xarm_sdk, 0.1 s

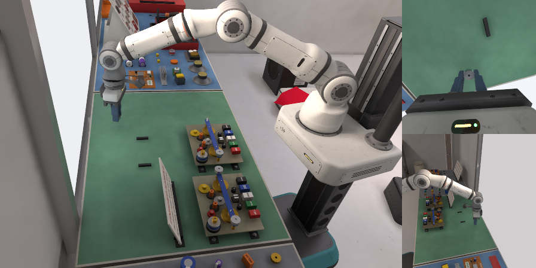R 723 -257 52, 0 0 -100, 42 91 0, 23. Base. Camera 852 659 730, -35 -69 -63, -92 37 10
arm.set_servo_cartesian([723.1, -256.9, 52.1, -179.8, -0.2, 154.9])
arm.set_gripper_position(179)
base.move(0.0, 0.0, 0.0)

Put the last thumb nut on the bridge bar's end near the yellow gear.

arm.set_servo_cartesian([676.0, -239.4, 79.2, -179.8, -0.4, 154.9])
arm.set_gripper_position(2)
